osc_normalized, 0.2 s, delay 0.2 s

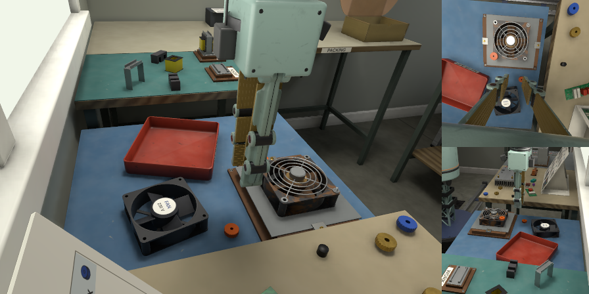R 605 711 133, 0 0 -100, -100 5 0, 41. Camera 266 866 413, 78 -25 -57, -27 -96 6

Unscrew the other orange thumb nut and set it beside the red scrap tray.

[0.161, -0.141, -0.050, 0.000, -0.001, 0.011, 0.53]
